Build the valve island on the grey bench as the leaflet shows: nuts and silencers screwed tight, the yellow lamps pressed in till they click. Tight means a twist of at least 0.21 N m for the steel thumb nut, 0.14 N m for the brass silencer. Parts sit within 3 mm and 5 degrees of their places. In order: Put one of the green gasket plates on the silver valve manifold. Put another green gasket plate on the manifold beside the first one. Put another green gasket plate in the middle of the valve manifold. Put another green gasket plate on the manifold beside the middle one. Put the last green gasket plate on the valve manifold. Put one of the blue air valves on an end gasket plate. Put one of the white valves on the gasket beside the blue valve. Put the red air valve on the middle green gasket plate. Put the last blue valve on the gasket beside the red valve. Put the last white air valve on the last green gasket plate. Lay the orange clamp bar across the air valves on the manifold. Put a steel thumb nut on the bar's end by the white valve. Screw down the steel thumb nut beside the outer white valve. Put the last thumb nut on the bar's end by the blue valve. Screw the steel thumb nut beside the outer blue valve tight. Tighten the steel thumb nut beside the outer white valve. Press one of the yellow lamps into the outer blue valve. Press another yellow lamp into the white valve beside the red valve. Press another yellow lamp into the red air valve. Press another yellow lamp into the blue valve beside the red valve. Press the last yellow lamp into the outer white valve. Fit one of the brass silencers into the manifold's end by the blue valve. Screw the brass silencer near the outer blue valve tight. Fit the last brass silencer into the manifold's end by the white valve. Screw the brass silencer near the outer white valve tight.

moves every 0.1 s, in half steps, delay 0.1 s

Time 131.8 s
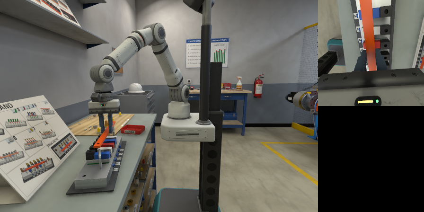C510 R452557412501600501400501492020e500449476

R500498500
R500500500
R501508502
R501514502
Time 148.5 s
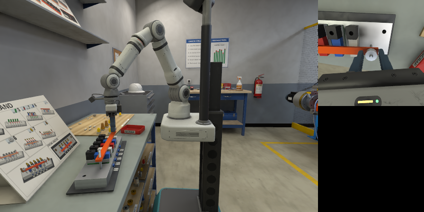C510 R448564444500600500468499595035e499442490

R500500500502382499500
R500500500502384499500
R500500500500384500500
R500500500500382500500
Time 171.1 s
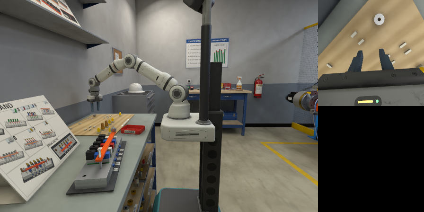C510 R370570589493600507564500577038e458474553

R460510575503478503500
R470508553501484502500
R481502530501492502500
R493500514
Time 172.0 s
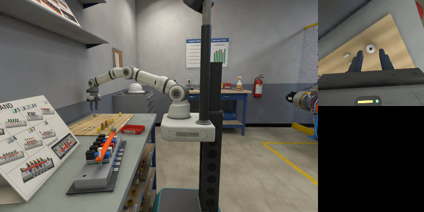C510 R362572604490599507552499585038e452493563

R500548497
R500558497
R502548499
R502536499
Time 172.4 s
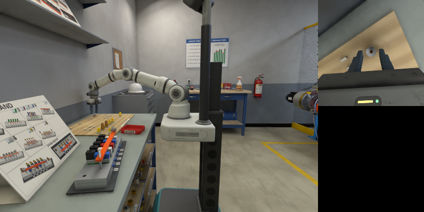C510 R362580603490599507552499585038e451496564

R500522500
R500510500
hold
hold
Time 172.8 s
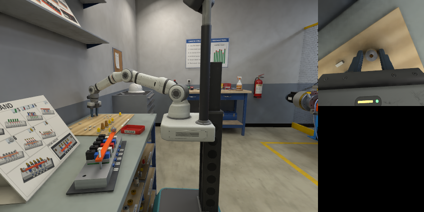C510 R362585603490599507552499585038e450499564

R500502500500500500477
hold
hold
hold
hold
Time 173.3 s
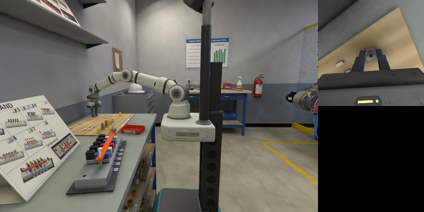C510 R362585603490599507552499585027e450499564

hold
R501500502
R501492502
R501480502
R500468500
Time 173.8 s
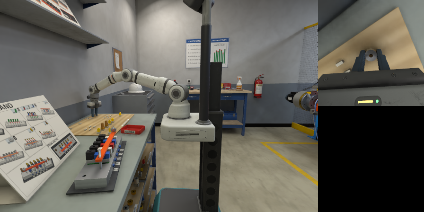C510 R362584603490599506552499585027e450498564

R500462500
R500462500
R500468500
R502482499
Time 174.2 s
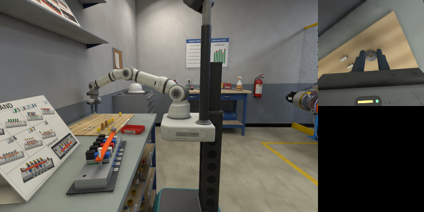C510 R362577603490599507552499585027e451495563

hold
R500498500
hold
R500496497500498500500
R507482483500490500500
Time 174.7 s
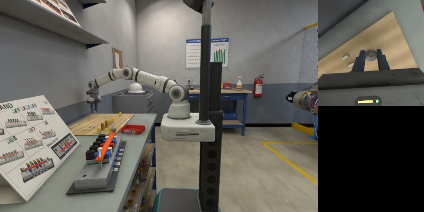C510 R362575603490599507552499586027e451494563

R514466464500480500500
R527466434500466500500
R537478409500452500500
R542486396500446500500
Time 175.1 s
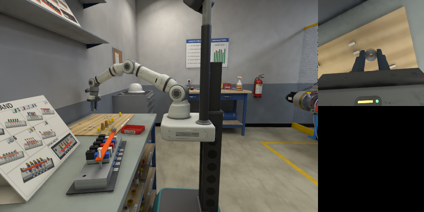C510 R365570596489599505539499592027e454484559

R542488396499444498500
R542490396499444498500
R541490395499444498500
R542490396500444500500
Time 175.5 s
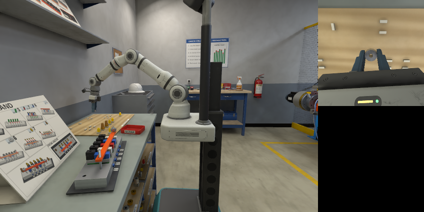C510 R375568571488599500493500600027e461467549

R542490396500444500500
R542490396499444498500
R541490398499444498500
R541490398499444498500
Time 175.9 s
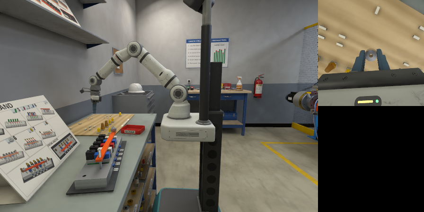C510 R384566548490599495452500588027e467457539

R542490396500444500500
R542490396500444500500
R544490398499444498500
R542490399499444498500
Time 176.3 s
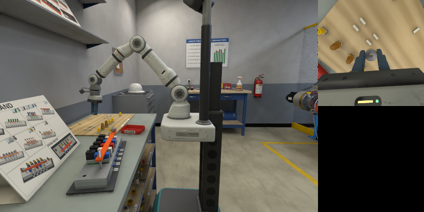C510 R393564526493599491420500560027e473451529

R542490399499444498500
R544490398499444498500
R542490396500444500500
R541492398500446500500
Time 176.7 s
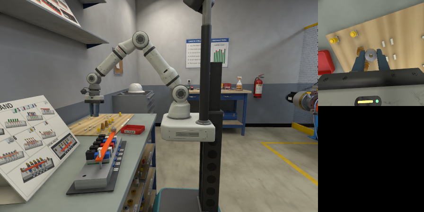C510 R403562504498599489402501522027e478447520

R542490399499446498500
R542490399499444498500
R542490399497444500500
R542492399497444500500
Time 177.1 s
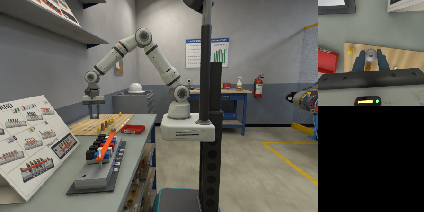C510 R412560482503599489402501480027e482445510

R542490399500444500500
R542490399500444500500
R542490399499444498500
R541490401499444498500
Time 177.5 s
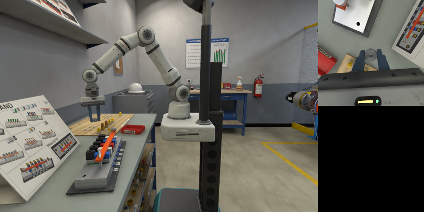C510 R421558460507599491419501442027e485445500

R541492401500444500500
R542492399498444501500
R541490401497446500500
R541490401499446498500
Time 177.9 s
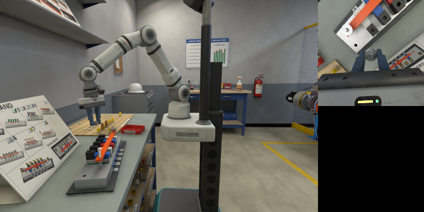C510 R430556438510599495450501413027e488448490

R541490401499444498500
R541490401500444500500
R541490401500444500500
R539492399499444498500
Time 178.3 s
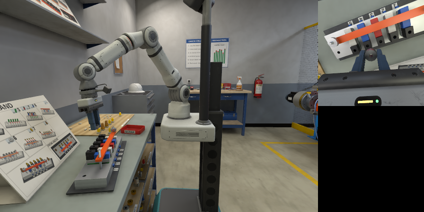C510 R439554417512599500490501401027e490452478

R539492399499444498500
R539490399497444500500
R539492402498446501500
R536498410500450500500
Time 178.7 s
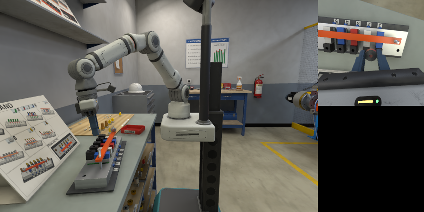C510 R447552397512599504527501404027e492460465

R531506423499458498500
R520518447499472498500
R512522471498484501500
R504516489
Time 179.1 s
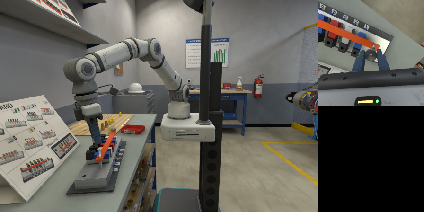C510 R454555381510599508556501417027e494471454

R500504497500498500500
hold
hold
hold
hold
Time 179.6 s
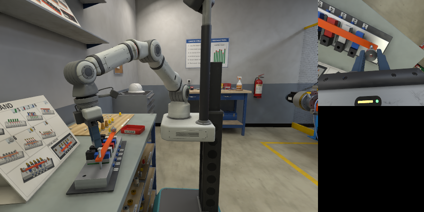C510 R454556380510599508558501418027e494472453

hold
R500500503
hold
R500500500
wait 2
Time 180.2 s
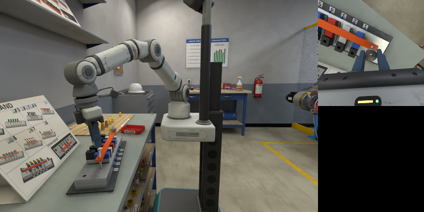C510 R454556380510599508558501418027e494472453

R504508502
R507516502
R507520502
R504516502
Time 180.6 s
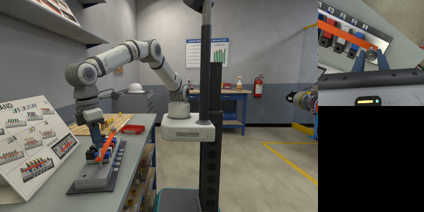C510 R455558380510599508558501418027e494472453

R501514502
R500512500
R500508500
hold
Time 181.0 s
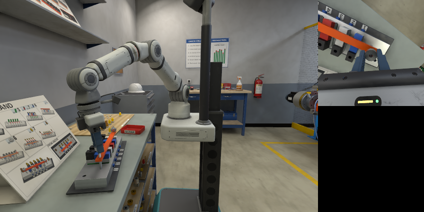C510 R455561380510599508558501418027e494473452

hold
hold
R500508500
R500518500
R500520500
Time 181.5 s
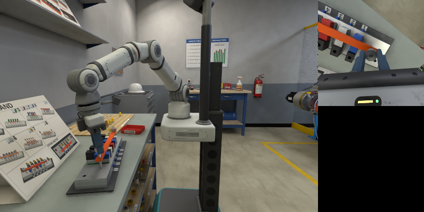C510 R455562380510599508558501418027e494473452

R500514500
R500506500
hold
hold
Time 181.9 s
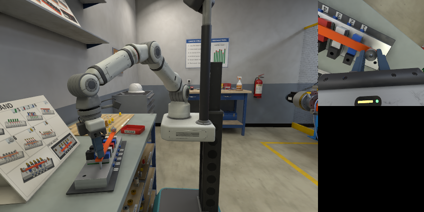C510 R455565380510599508558501418027e494474451

R500502500500500500514
R500502500500500500509
hold
R500500500
R500498500497500503500
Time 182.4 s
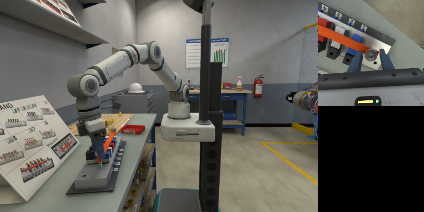C510 R455565380510599508558501418036e494474451

R500496500492500509500
R500494500491500514500
R501494502491500514500
R500496500492490509500
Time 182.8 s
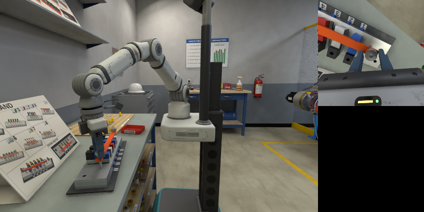C510 R455565380504600504558501418036e496470453

R500498500497474505500
R500500500500472500479
R500502500500484500500
hold
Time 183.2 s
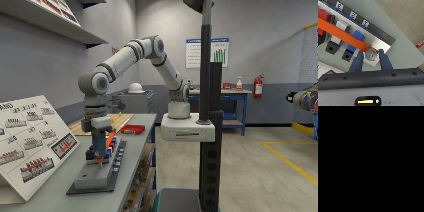C510 R455564380500600501568501427035e497468455

hold
hold
hold
R498498501502526499500
R498498501502572499500
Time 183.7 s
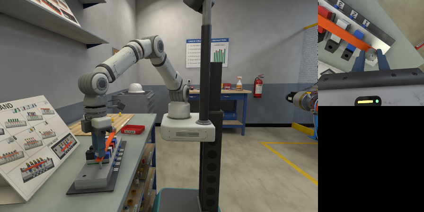C510 R455565380500600500570500428027e497468455

R500500500500606500500
R500500500500618500500
R500500500500618500500
R500500500501618502500
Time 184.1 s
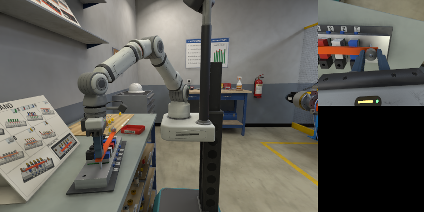C510 R455565380500600501509501400027e497468454

R500500500501618502500
R500500500500618500500
R500500500500618500500
R500500500500618500500
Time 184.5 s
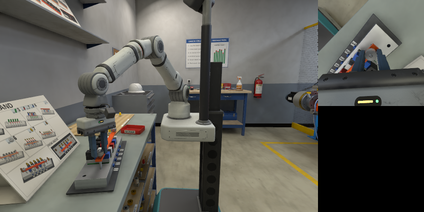C510 R455565380500600501429500429027e497468454

R500500500500618500500
R500500500500618500500
R500500500500618500500
R500500500500618500500
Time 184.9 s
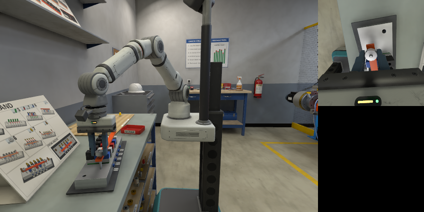C510 R455565380500600501400500510027e497468454

R500500500500618500500
R500500500500618500500
R498500501500618500500
R498500501500618500500
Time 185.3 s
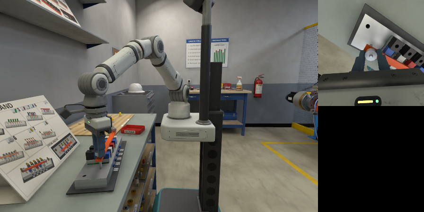C510 R455565380500600501435499576027e497468454

R498500501500618500500
R498500501500618500500
R498500501500618500500
R498500501500618500500
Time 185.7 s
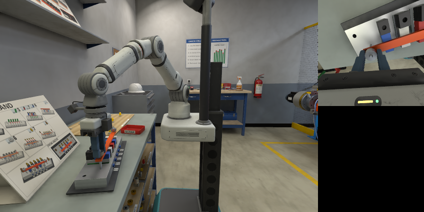C510 R455565380500600501528499596027e497468454

R498500501500618500500
R498500501500618500500
R498500501500618500500
R498500501500618500500
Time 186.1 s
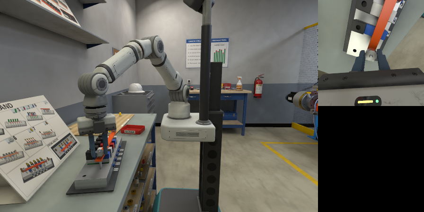C510 R455565380500600500592500540027e497468454

R498500501500592500500
R498500501500546500500
hold
hold
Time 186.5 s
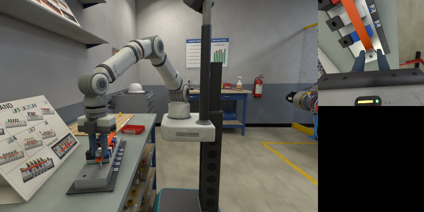C510 R455565380500600500597500477027e497468454

R498498501500500500515
R498498501500500500508
hold
hold
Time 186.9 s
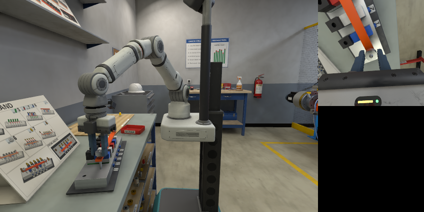C510 R455565380500600500597500476034e497468455

R502500499500490500500
R502500499500450500500
R501500502500406500500
R500500500500386500500
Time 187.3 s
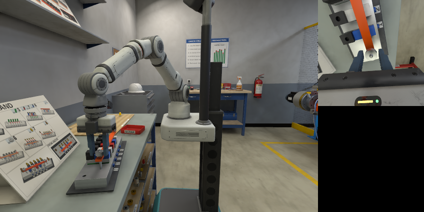C510 R455565380500600500600500501035e497468454

R500500500500382500500
R500500500500382500500
R500500500500382500500
R500500500500382500500
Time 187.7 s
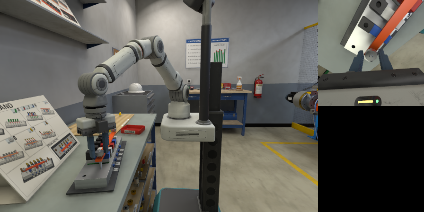C510 R455565380500600500563500578035e497468455

R500500500500382500500
R500500500500382500500
R501498502500382500500
R501500502500382500500
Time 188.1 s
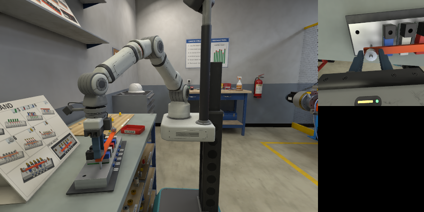C510 R455565380500600500491500600035e497468454

R500500500500382500500
R500500500500382500500
R500500500500382500500
R500498500500382500500
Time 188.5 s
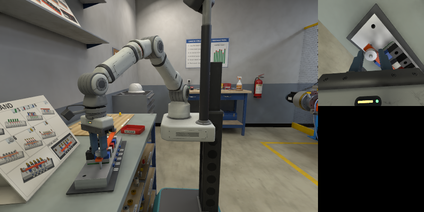C510 R455565380500600500412500547035e497468455

R500500500500382500500
R500500500500382500500
R500500500500382500500
R500498500500382500500
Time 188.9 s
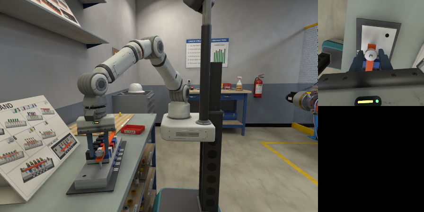C510 R455565380500600501408501462035e497468454

R500500500498382501500
R500500500498382501500
R500498500500384500500
R500498500500384500500
